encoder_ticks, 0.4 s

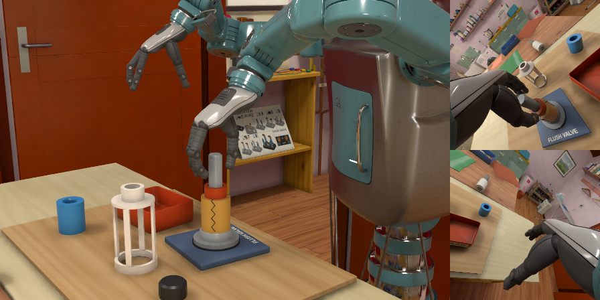R joints 95 44 -63 116 62 -98 62, 526 -182 260, 0 0 -100, 100 0 0, 96, tips 15 -12 123, 21 106 124, 4 106 125. L joints 124 36 -115 127 67 -88 120, 474 175 165, 0 0 -100, -88 -48 0, 51, tips 15 -13 124, 21 -80 125, 4 -80 125. Torso joints 253. Base. Camera 670 1128 447, -21 -94 -25, -98 22 -1
3127,2547,1334,3363,2752,931,2758,96,15,-12,123,21,106,124,4,106,125,3459,2461,745,3492,2806,1042,3410,51,15,-13,124,21,-80,125,4,-80,125,253,0,0,2048

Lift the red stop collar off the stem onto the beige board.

3130,2547,1335,3363,2754,929,2757,96,15,-12,123,21,106,124,4,106,125,3420,2446,707,3491,2748,1063,3449,44,16,-19,124,21,-74,125,4,-75,125,252,0,0,2048
